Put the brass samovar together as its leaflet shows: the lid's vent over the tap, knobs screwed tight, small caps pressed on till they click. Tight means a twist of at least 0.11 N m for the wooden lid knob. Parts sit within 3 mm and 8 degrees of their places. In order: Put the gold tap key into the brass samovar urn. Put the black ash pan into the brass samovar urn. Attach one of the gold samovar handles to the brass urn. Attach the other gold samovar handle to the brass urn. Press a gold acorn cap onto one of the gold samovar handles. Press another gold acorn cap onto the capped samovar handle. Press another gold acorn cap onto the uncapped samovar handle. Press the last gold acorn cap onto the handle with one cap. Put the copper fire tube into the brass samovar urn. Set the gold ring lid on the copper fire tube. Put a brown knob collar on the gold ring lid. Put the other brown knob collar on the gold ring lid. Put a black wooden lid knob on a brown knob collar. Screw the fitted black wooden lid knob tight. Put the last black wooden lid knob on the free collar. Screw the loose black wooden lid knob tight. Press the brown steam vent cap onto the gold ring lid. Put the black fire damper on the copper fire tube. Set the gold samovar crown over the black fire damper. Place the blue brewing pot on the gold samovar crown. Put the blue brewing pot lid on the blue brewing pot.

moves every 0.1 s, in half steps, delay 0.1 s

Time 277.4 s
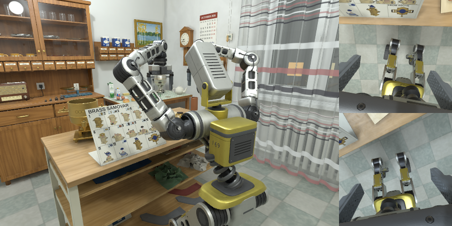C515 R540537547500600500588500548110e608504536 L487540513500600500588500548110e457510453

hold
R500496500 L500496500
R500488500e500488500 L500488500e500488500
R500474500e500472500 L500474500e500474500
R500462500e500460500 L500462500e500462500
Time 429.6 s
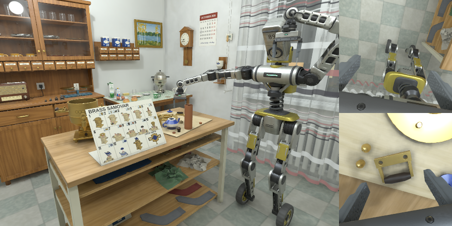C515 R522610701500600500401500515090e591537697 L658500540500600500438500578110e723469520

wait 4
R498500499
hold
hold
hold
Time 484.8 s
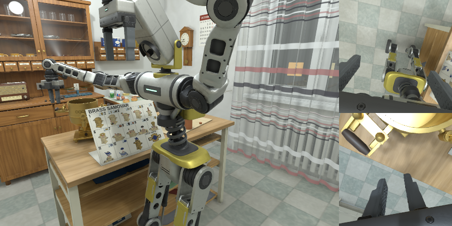C515 R333560536500600500599500489028e399531546 L467500389500600500438500578110e532469370

R502486431498442499500e484496478
R501490452498458499500
R501492472500476500500
R501498487500490500500
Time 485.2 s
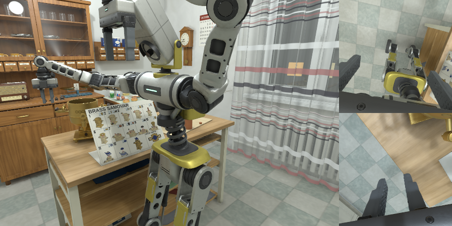C515 R333557521500600500595500532028e396531541 L467500388500600500438500578110e532469370

hold
hold
hold
hold
hold
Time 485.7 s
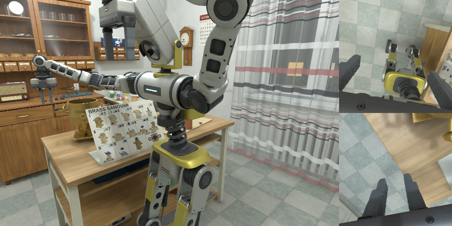C515 R333556519500600500593500536028e395531540 L467500389500600500438500578110e532469370

R499502502
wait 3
B499500500
B496500500
R502500501 B491500500
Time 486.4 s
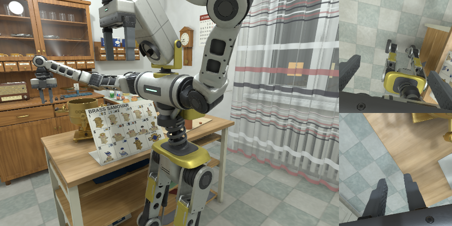C515 R333557519500600500593500536028e396531541 L467500389500600500438500578110e532469370

B486500500
B481500499
B476500499
B472500499
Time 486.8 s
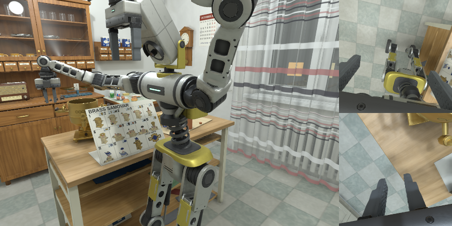C515 R337557523500600500593500536028e400531544 L471500392500600500438500578110e536469373

B468500500
B463500500
B459500499
B455500499
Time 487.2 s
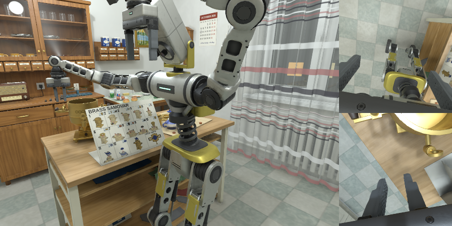C515 R347557531500600500594500535028e410531552 L481500400500600500438500578110e546469381

B452500499
B448500499
B444500499
B441500499
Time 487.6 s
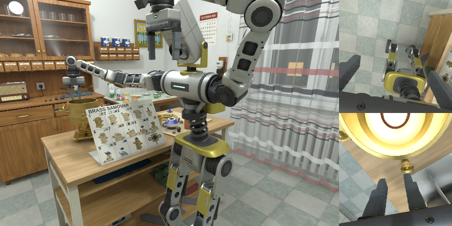C515 R364557545500600500594500535028e426531565 L497500413500600500438500578110e562469394

B438500499
B435500499
B433500499
B431500498
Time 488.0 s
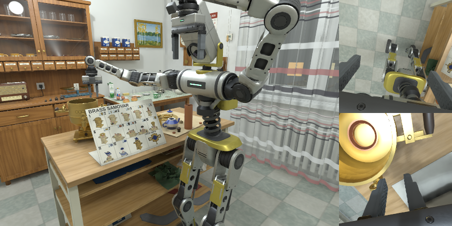C515 R387557564500600500594500535028e453531587 L520500432500600500438500579110e587469415

B429500498
B427500498
B425500499
B424500499
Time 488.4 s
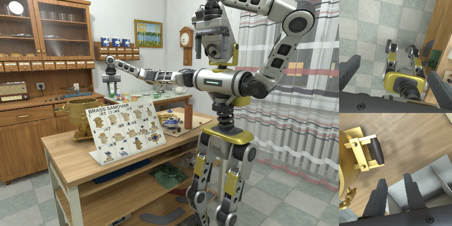C515 R408557581500600500594500534028e471531601 L540500449500600500439500579110e605469429

B424501499
B423501498
B423500498
B423500498
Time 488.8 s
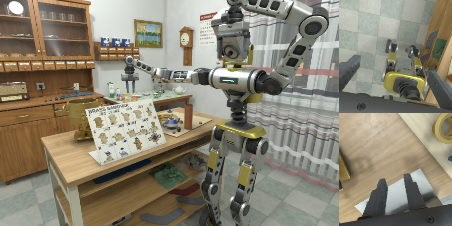C515 R434557601500600500594500534028e497531622 L566500469500600500439500579110e630469448

B424500499
B424500499
B425500499
B426500498
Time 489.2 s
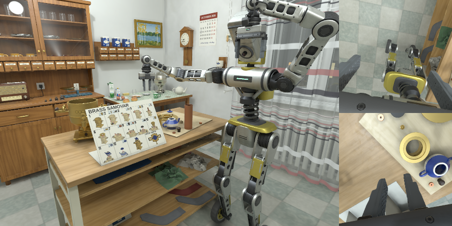C515 R460557622500600500594500534028e523531642 L591500489500600500439500579110e656469468

B428500498
B430500499
B432500499
B435500499
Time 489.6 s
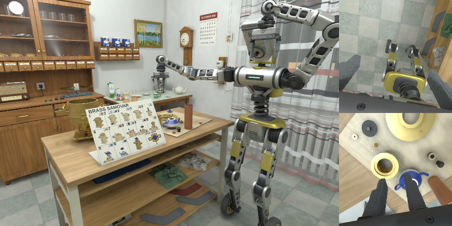C515 R485557642500600500594500533028e548531661 L616500508500600500440500580110e680469487

B437500499
B440500499
B443500499
B447500499
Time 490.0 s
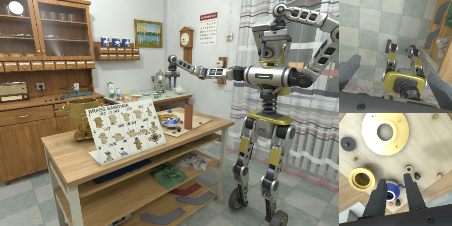C515 R507557659500600500594500533028e570531678 L637500524500600500440500580110e701469503

B450500499
B454500499
B458500499
B462500499
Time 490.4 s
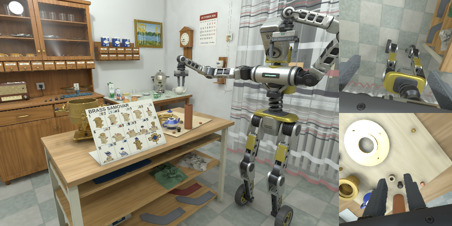C515 R526557674500600500595500533028e591531694 L656500539500600500440500580110e721469519

B466500499
B471500499
B475500500
B480500500
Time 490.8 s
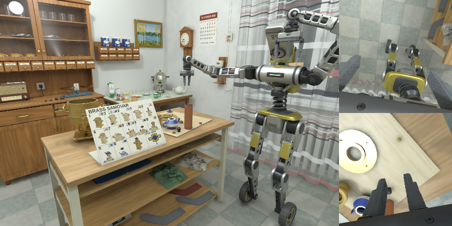C515 R536557682500600500595500532028e599531701 L666499547500600500440500580110e730469525

B485500500
B489500499
B494500500
hold
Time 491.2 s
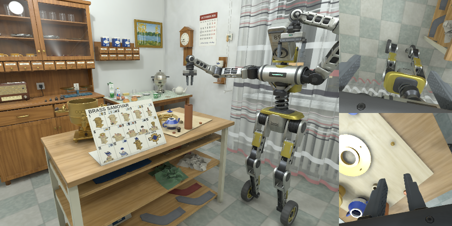C515 R542557686500600500595500532028e605531705 L671500551500600500440500580110e735469529

hold
hold
hold
hold
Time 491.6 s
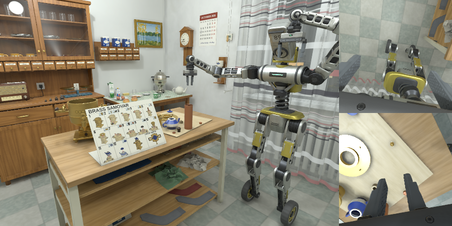C515 R542557686500600500595500532028e605531705 L671500551500600500440500580110e735469530

R499514502
R497532503
R495552507
R494566508500498500500
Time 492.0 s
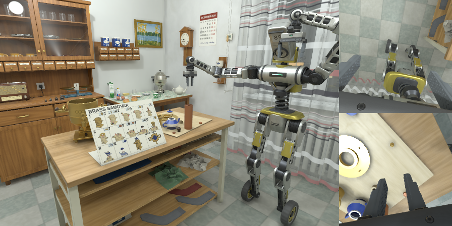C515 R542560686500600500595500532028e606532706 L671500551500600500440500580110e736469530

R493582510
R493592510
R493596510
R491598511500498500500
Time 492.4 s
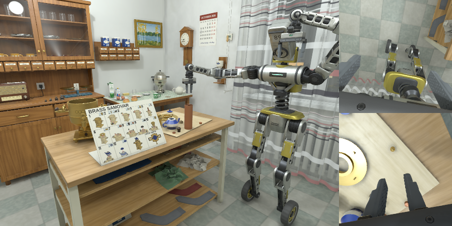C515 R541576688500600500594500533028e608535709 L671500551500600500440500580110e736469530

R491598511
R492594509
R494584508
R495572507
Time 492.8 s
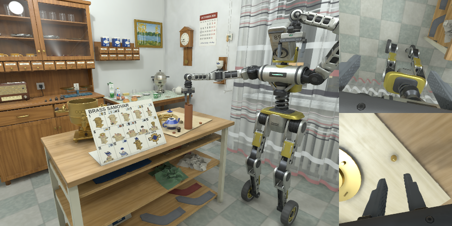C515 R539597691500600500594500534028e609540708 L671500551500600500440500580110e736469530

R498554506
R499536502
R500518500
hold
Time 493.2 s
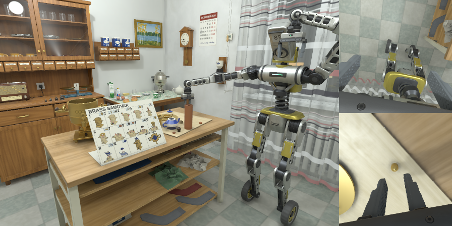C515 R538609692500600500594500534028e608544706 L671500551500600500440500580110e736469530

hold
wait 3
R498498499
hold
R500500500500498500500
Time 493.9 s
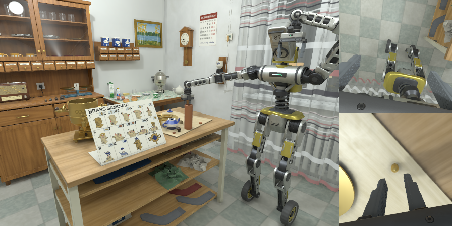C515 R538610692500600500594500534028e608544706 L671500551500600500440500580110e736469530

R500500500
hold
R500502500
R500518500
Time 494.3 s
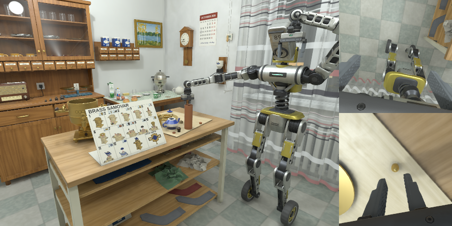C515 R538610692500600500594500535028e608544706 L671500551500600500440500580110e736469530

R500536500
R500554500
R497560501500502500500e495520481
R498554499e495518481
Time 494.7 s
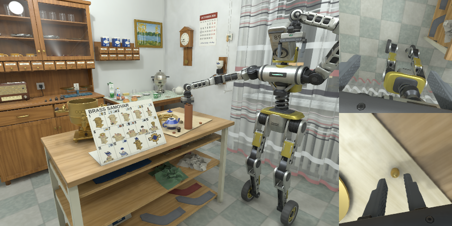C515 R538618692500600500594500535028e608547704 L671500551500600500440500580110e736469530

R498538499e497512486
R500522500
R500508500
R500502500
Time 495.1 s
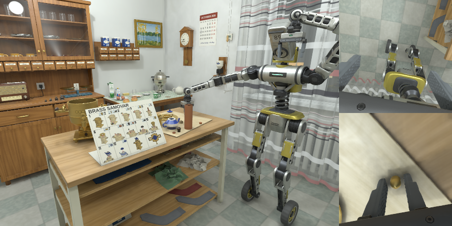C515 R538625692500600500594500534028e606550701 L671500551500600500440500580110e736469530

R499500502500500500472
hold
R500500500
hold
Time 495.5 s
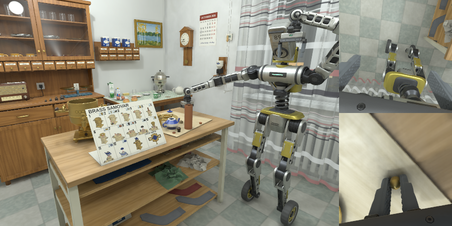C515 R538626692500600500594500534016e606550700 L671500551500600500440500580110e736469530

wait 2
R500482500
R500464500
R501440503
R500422504500494500500
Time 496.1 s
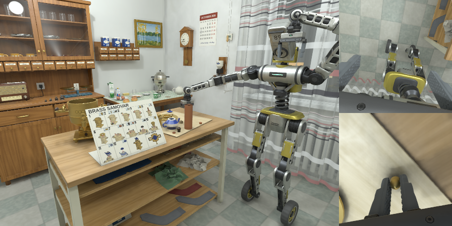C515 R538622692500600500594500534016e607549702 L671500551500600500440500580110e736469530

R498408514500470500500
R499404523500442500500
R500402530500424500500
R500402535500418500500
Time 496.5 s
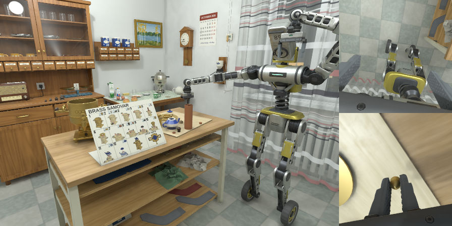C515 R538604695500600500584500554016e608542707 L671500551500600500440500580110e736469530

R497402538500416500500
R497404538500416500500
R499406537501416498500
R499406537503416499500
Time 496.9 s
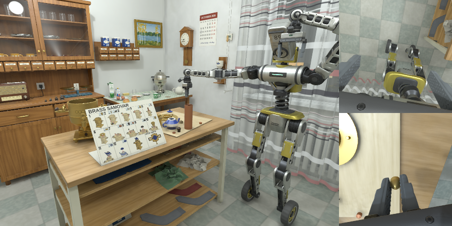C515 R537583702500600500539501592016e609535710 L671500551500600500440500580110e736469530

R499414532502424501500
R499426528500434500500
R499444522500450500500
R498462514500464500500
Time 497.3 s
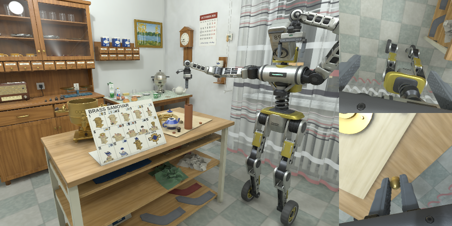C515 R537564709500600500485500599016e606530707 L671500551500600500440500580110e736469530

R499482508502482501500
hold
hold
hold
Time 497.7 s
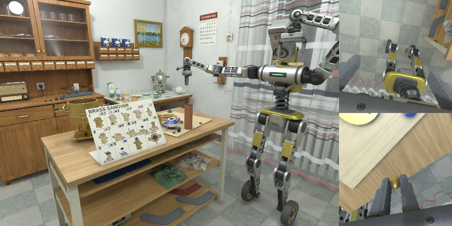C515 R537559711500600500469500595016e605528705 L671500551500600500440500580110e736469530

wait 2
R498500499
hold
R500500500500498500500
hold
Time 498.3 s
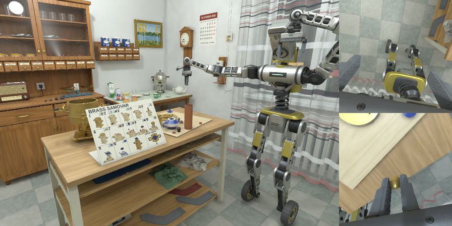C515 R537559711500600500469500595016e605528705 L671500551500600500440500580110e736469530

hold
B502500500
B506500500
B511500500
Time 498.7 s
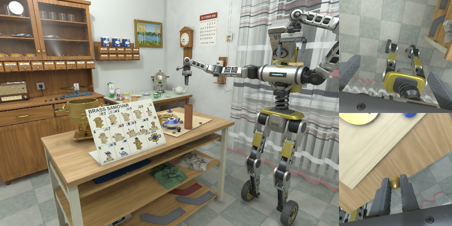C515 R537559711499600500468500595016e605528705 L671499551500600500440500580110e735469530

B517500501
B524500501
B530500501
B536500501
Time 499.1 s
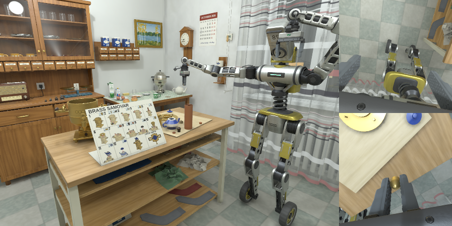C515 R530559706499600500468500595016e599528700 L665499546500600500440500580110e730469526

B541500502
B546500502
B550500502
B555500502
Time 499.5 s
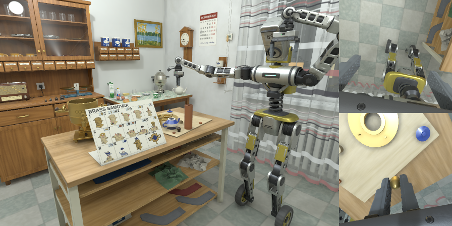C515 R515559694499600500468500595016e585528690 L651500535500600500440500580110e717469515

B559500502
B562500502
B565500502
B569500503
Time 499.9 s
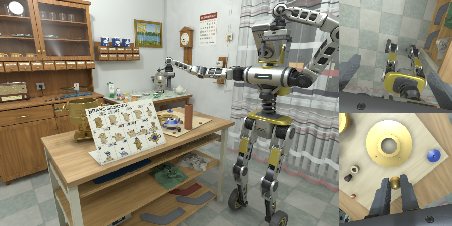C515 R494559678500600500467500594016e565528674 L631500519500600500439500579110e698469501

B571501503
B573501503
B574500502
R500500500 B575500502
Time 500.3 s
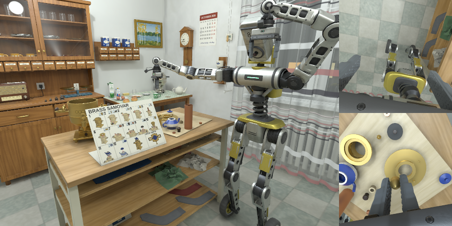C515 R470559657500600500466500594016e541528655 L608500500500600500439500579110e675469482

B575500503
B575500503
B575500503
B574500503
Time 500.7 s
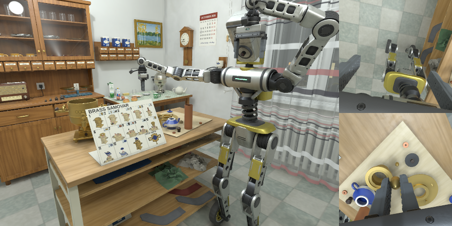C515 R441560633500600500466500594016e509528629 L580500477500600500438500578110e645469458

B572500503
B569500502
B566500502
B564500502
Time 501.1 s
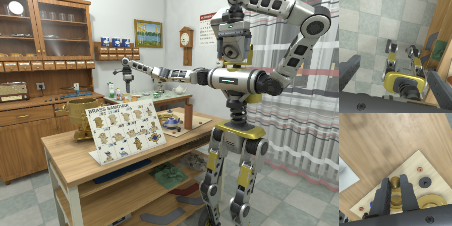C515 R419560616500600500465500594016e491528614 L560500461500600500437500578110e627469444

B560501502
B556501502
B552500502
B548500502
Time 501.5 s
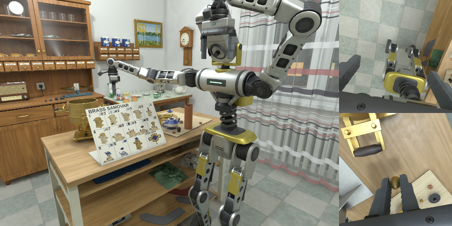C515 R400560599500600500464500593016e470528597 L541500444500600500437500578110e608469428

B542500502
B537500501
B531500501
B526500501
